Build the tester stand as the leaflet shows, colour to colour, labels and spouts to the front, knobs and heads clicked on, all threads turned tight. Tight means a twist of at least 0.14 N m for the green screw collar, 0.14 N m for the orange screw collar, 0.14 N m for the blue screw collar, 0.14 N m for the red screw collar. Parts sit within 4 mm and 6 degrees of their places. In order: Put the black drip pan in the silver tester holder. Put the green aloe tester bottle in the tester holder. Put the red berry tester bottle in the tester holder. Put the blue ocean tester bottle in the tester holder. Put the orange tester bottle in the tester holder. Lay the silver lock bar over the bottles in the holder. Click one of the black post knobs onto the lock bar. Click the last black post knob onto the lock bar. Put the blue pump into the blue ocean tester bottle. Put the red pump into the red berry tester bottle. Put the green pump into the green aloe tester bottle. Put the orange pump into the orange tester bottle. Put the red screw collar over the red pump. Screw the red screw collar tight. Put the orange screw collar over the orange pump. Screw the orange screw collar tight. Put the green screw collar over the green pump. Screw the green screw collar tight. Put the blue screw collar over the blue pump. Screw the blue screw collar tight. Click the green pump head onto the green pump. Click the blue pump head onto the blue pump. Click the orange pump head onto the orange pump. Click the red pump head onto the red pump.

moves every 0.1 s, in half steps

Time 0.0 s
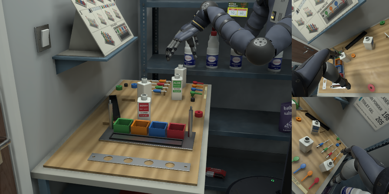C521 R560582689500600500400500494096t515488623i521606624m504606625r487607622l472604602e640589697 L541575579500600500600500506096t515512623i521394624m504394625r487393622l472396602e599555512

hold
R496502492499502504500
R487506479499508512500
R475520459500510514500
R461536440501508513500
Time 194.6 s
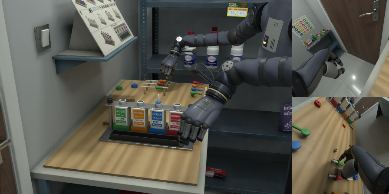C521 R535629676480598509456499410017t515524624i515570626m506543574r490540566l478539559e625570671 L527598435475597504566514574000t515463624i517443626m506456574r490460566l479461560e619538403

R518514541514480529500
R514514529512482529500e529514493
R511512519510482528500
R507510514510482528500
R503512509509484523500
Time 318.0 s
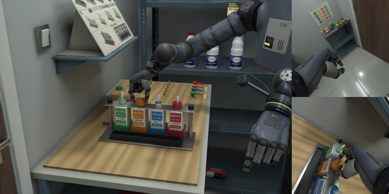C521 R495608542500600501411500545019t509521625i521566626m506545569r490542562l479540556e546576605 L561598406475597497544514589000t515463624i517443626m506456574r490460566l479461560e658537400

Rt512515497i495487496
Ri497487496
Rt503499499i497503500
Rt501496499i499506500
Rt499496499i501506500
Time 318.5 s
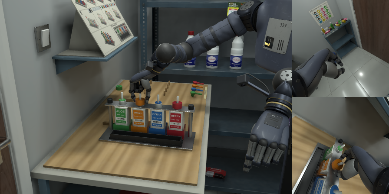C521 R495608542500600501411500545025t515518625i515570625m506545569r490542562l479540556e546576605 L561598406475597497544514589000t515463624i517443626m506456574r490460566l479461560e658537401

Rt493499500i507503500
Rt486503500i513498500
Rt483507500i516493500
Rt487509500i512492500
Rt497510500i504490499
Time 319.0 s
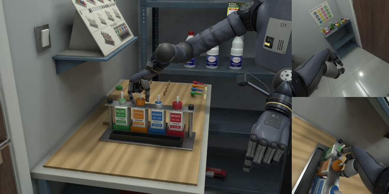C521 R495608542500600501411500545017t497523625i533565626m506545569r490542562l479540556e546576605 L561598406475597497544514589000t515463624i517443626m506456574r490460566l479461560e658537401

Rt506513500i496487498
Rt510515499i492485496
Rt512510500i493489497
Rt512509500i493489497
Rt512509499i492490496
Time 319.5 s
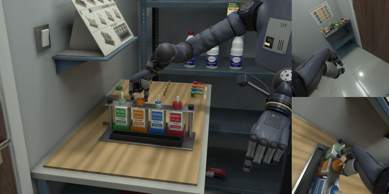C521 R495608542500600501411500545012t501526625i531562626m506545569r490542562l479540556e546576605 L561598406475597497544514589000t515463624i517443626m506456574r490460566l479461560e658537401

Rt513510499i492489496
Rt513511498i491489495
Rt514512497i492489495
Rt514513497i492488496
Rt513515497i494487496
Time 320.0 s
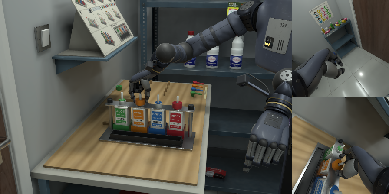C521 R495608542500600501411500545020t511520625i519566626m506545569r490542562l479540556e546576605 L561598406475597497544514589000t515463624i517443626m506456574r490460566l479461560e658537400

Ri496487496
Rt503500500i497501500
Rt501497499i499504500
Rt500496499i500505500
Rt495498499i504504500
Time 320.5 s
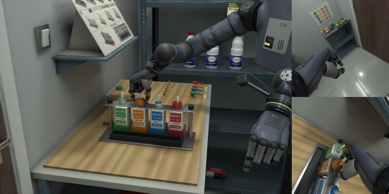C521 R495608542500600501411500545026t515517625i515570626m506545569r490542562l479540556e546576605 L561598406475597497544514589000t515463624i517443626m506456574r490460566l479461560e658537401

Rt489501500i511500500
Rt483506500i515495500
Rt484508500i515493500
Rt492510500i507492499
Rt503512500i499489498
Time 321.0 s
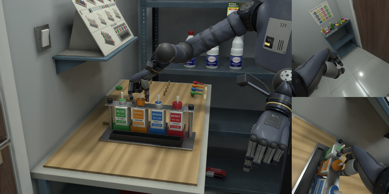C521 R495608542500600501411500545014t496525625i533564625m506545569r490542562l479540556e546576605 L561598406475597497544514589000t515463624i517443626m506456574r490460566l479461560e658537401

Rt510515499i493485496
Rt513511500i493488497
Rt512509500i493489497
Rt512509499i492489496
Rt512510499i492489496
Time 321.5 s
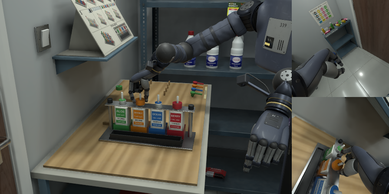C521 R495608542500600501411500545013t502525625i529563626m506545569r490542562l479540556e546576605 L561598406475597497544514589000t515463624i517443626m506456574r490460566l479461560e658537400

R500502500t513511498i492489496
Rt513511497i492489495
Rt513513497i492488496
Rt512514497i492488496
Rt511515496
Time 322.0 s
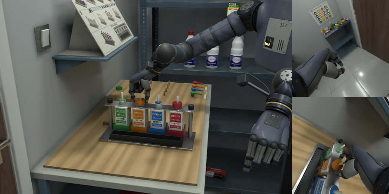C521 R496608542500600501411500545020t512520625i518566626m506545569r490542562l479540556e546576605 L561598406475597497544514589000t515463624i517443626m506456574r490460566l479461560e658537400

Rt505501500i496501500
Rt502499499i498503500
Rt500497500i499505500
Rt498498500i502504500
Rt492499500i508502500
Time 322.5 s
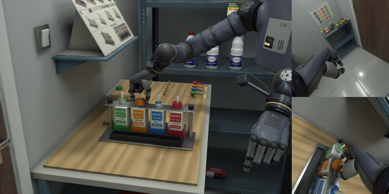C521 R495608542500600501411500545026t514517625i516571626m506545569r490542562l479540556e546576605 L561598406475597497544514589000t515463624i517443626m506456574r490460566l479461560e658537401

Rt485503500i514497500
Rt483507500i516493500
Rt489509500i511492500
Rt498511500i502490499
Rt507514499i494487497
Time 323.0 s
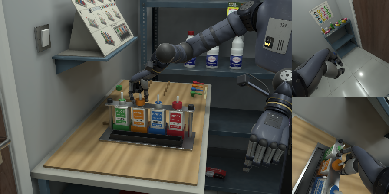C521 R495608542500600501411500545013t497526625i533562626m506545569r490542562l479540556e546576605 L561598406475597497544514589000t515463624i517443626m506456574r490460566l479461560e658537401

Rt511515499i492485496
Rt513510500i493488497
hold
Rt513509499i492489496
Rt512510498i491488495
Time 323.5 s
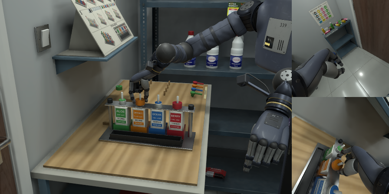C521 R495608542500600501411500545014t503525626i529564626m506545569r490542562l479540556e546576605 L561598406475597497544514589000t515463624i517443626m506456574r490460566l479461560e658537400

Rt513510497i491488495
Rt513512497i492488495
Rt513513497i493488496
Rt512515497i494487496
hold
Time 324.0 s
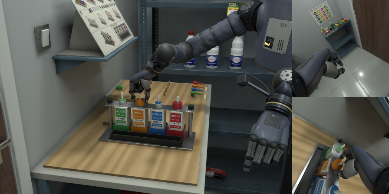C521 R496609542500600501411500545020t514520625i517566626m506545569r490542562l479540556e546576605 L561598406475597497544514589000t515463624i517443626m506456574r490460566l479461560e658537400

Rt503500500i497502500
Rt501497499i499505500
Rt499496499i500505500
Rt494498500i505503500
Rt488502500i512499500
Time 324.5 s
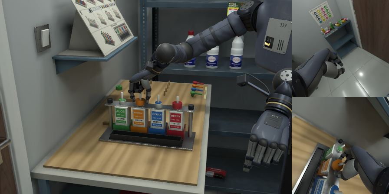C521 R495608542500600501411500545027t512516625i518571626m506545569r490542562l479540556e546576605 L561598406475597497544514589000t515463624i517443626m506456574r490460566l479461560e658537401

Rt483506500i516495500
Rt485508500i514493500
Rt494510500i506491499
Rt504513500i497488498
Rt511516499i492485496
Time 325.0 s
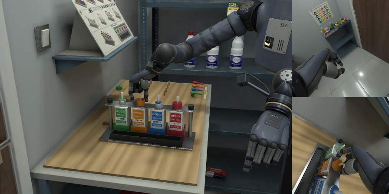C521 R495608542500600501411500545010t497528625i532561625m506545569r490542562l479540556e546576605 L561598406475597497544514589000t515463624i517443626m506456574r490460566l479461560e658537401

Rt513510500
Ri493489497
Rt513509499i493489496
Rt513510499i492489496
Rt513510498i491489496
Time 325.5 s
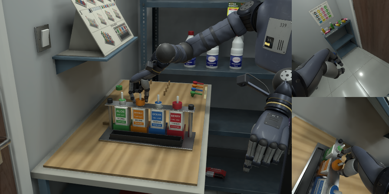C521 R495608542500600501411500545015t503524625i528563626m506545569r490542562l479540556e546576605 L561598406475597497544514589000t515463624i517443626m506456574r490460566l479461560e658537400

Rt513511497i491489495
Rt514513497i493488496
Rt512515497i494488496
Rt510516496
Rt504500500i496501500
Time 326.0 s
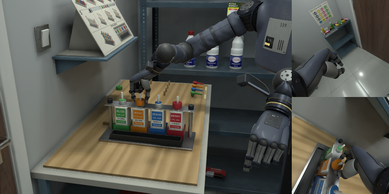C521 R496608542500600501411500545020t515520625i516566626m506545569r490542562l479540556e546576605 L561598406475597497544514589000t515463624i517443626m506456574r490460566l479461560e658537400

Rt501498499i498504500
Rt500496500i499506500
Rt497498500i503504500
Rt491500500i510501500
Rt484505500i515496500
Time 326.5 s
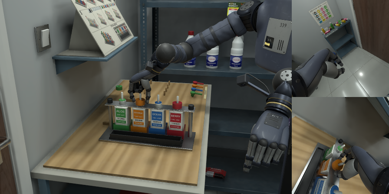C521 R495608542500600501411500545026t509517625i521571626m506545569r490542562l479540556e546576605 L561598406475597497544514589000t515463624i517443626m506456574r490460566l479461560e658537401

Rt484508500i516493500
Rt490509500i509492500
Rt500512500i500489499
Rt508515499i493486496
Rt511515499i492485496
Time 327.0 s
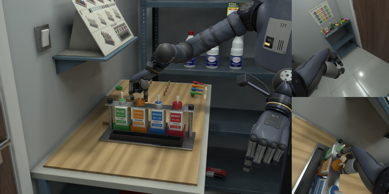C521 R495608542500600501411500545010t498528625i532561626m506545569r490542562l479540556e546576605 L561598406475597497544514589000t515463624i517443626m506456574r490460566l479461560e658537401

Rt513509499i493488496
Ri493489496
Rt513508499i492489496
Rt513510498i491489495
Rt513511498i491489496
